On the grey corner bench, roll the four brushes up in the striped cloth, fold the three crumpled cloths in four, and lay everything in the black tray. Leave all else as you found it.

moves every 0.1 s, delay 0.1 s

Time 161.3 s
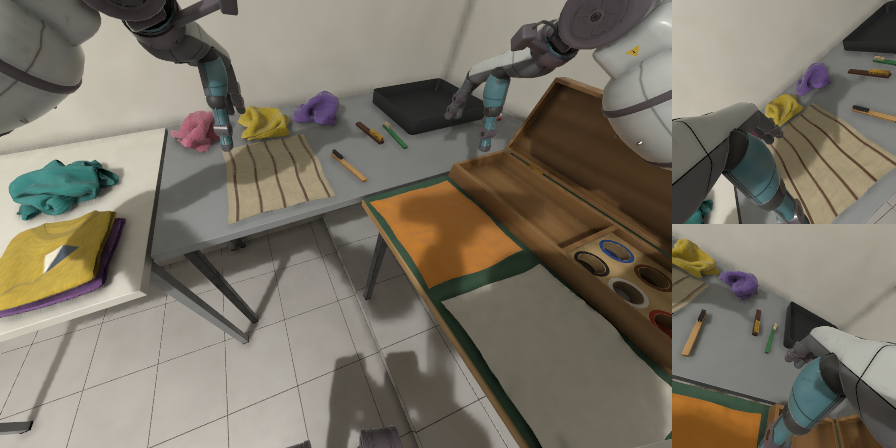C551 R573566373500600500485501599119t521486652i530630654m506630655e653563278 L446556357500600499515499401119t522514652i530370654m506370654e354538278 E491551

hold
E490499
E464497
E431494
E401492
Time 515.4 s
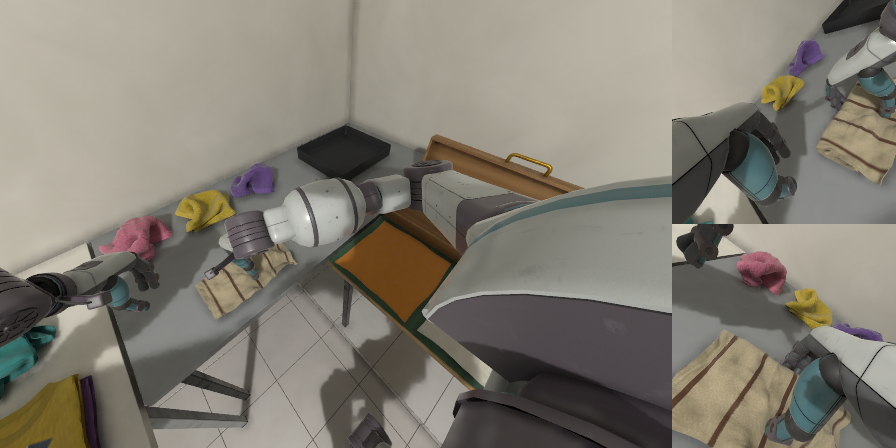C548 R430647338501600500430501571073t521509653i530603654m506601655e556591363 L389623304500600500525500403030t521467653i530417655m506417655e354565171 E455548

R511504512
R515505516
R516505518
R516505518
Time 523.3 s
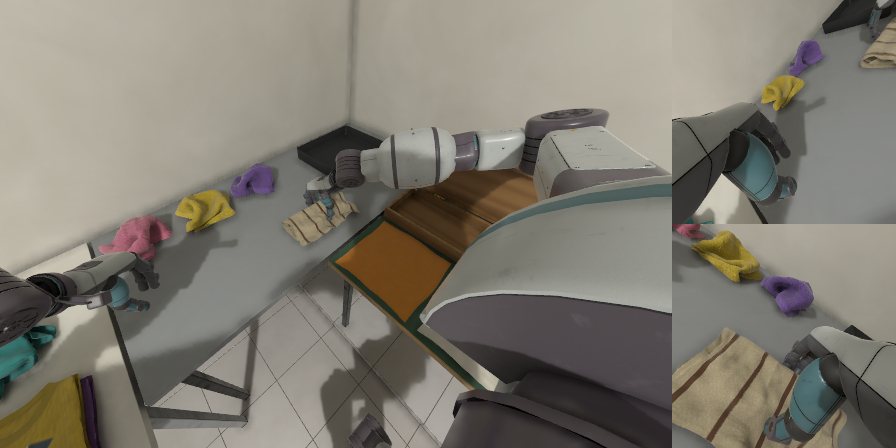C548 R485647399500600500430500571072t523509653i530604654m506601654e611558355 L389623304500600500525500403030t521467653i530417655m506417655e354565171 E455548

R514503515
R513503513
R510503510
R507503508
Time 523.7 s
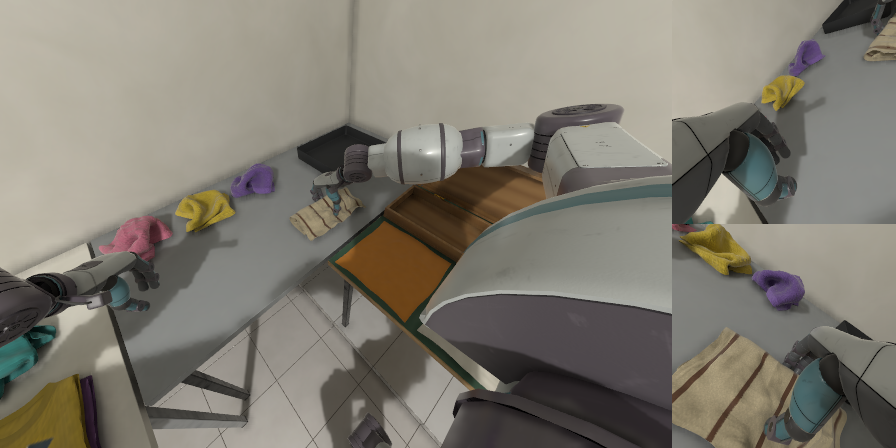C548 R490647404500600500430500571072t522509653i530604654m506601654e613556354 L389623304500600500525500403030t521467653i530417655m506417655e354565171 E455548

hold
R502503502
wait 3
R500500500500500500500
hold
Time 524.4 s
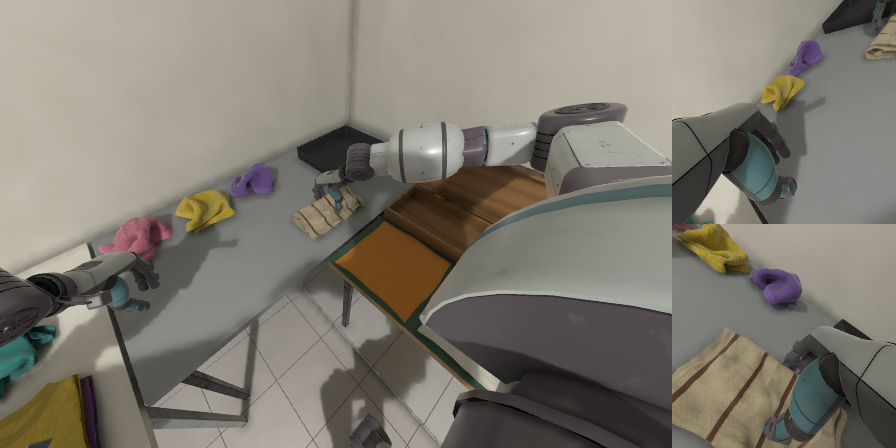C548 R491647405500600500430500571072t522509653i530604654m506601654e613555353 L389623304500600500525500403030t521467653i530417655m506417655e354565171 E455548

hold
Rt500507500i499494500
R500500500500500500500
hold
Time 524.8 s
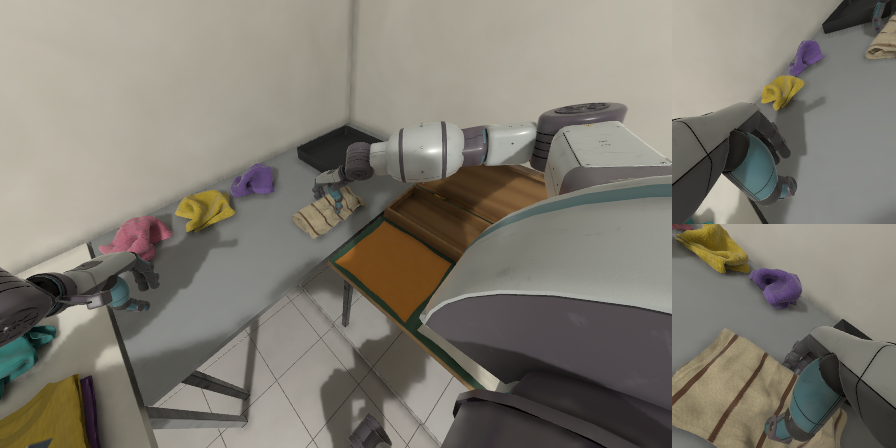C548 R491646405500600500430500571071t522510653i530603654m506600654e613555353 L389623304500600500525500403030t521467653i530417655m506417655e354565171 E455548

Rt500507500m500498500
Rt500507500i500494500m500497500
hold
Rt500503500i500498500m500501500
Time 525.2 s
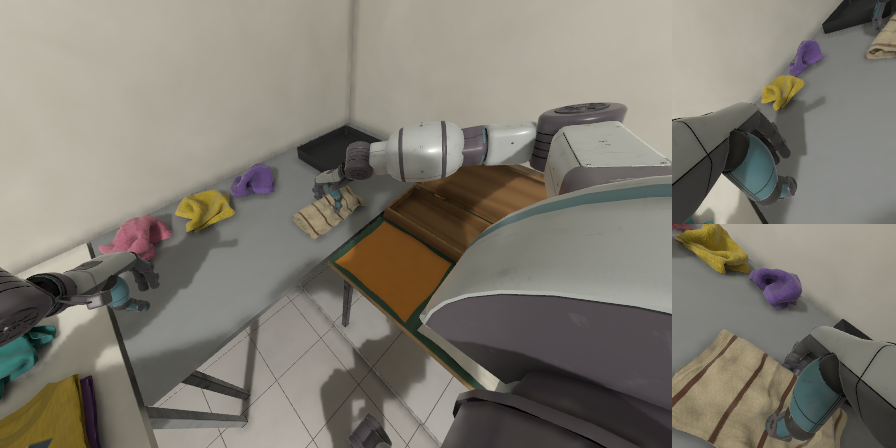C548 R491646405500600499430501571066t522513653i530601654m506598654e613555353 L389623304500600500525500403030t521467653i530417655m506417655e354565171 E455548

Rt500496500i500505500m500508500
Rt500491500i500511500m500514500
Rt500489500i500511500m500512500
Rt500491500m500507500
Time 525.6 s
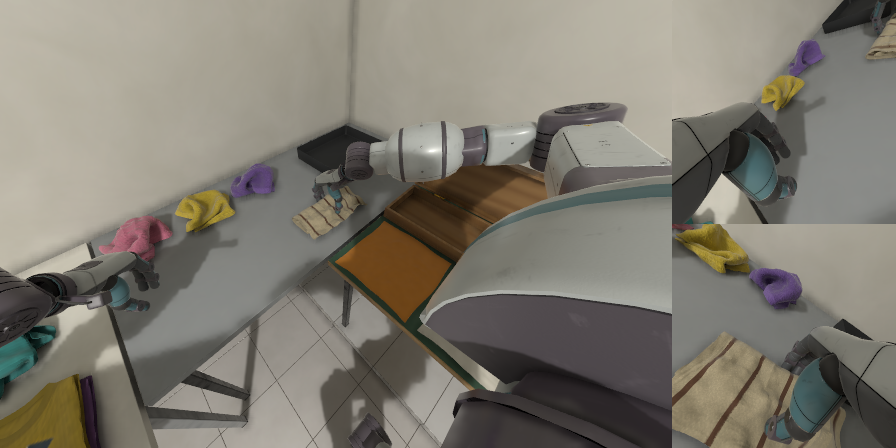C548 R491646405500600499430501571081t522507653i530609655m506609655e613555353 L389623304500600500525500403030t521467653i530417655m506417655e354565171 E455548

Rt500496500
Rt500499500
Rt500501500
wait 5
R501493500501499501500t500504500i500497500m500497500 L499500502t500502500i500498500m500497500
